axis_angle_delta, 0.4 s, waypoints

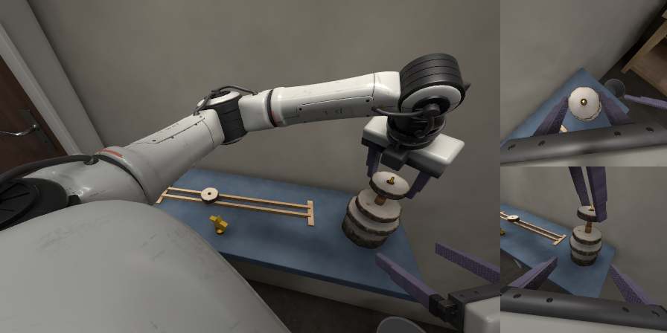R 517 10 98, 44 73 -53, 86 -52 0, 128. L 586 116 186, 45 -2 -89, -3 -100 0, 75. Base. Head 49 40. Camera 126 64 515, 51 58 -64, 75 -66 0

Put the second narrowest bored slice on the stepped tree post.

right position: 0.0 0.0 0.0
left position: 0.0 0.0 -1.6; gripper: 6.5
base: 0.0 0.0 0.0
